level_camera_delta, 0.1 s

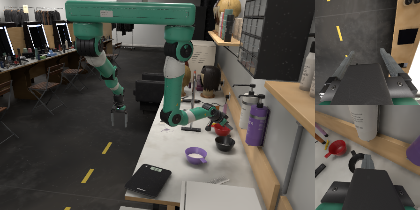R 441 604 1290, 67 60 43, 40 20 -90, 0. L -241 723 1543, 0 100 0, 99 0 -14, 80. Base. Camera 782, 1 35 94, 100 -3 0

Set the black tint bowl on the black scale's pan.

R496549497498498523501 L500500500 B500500500
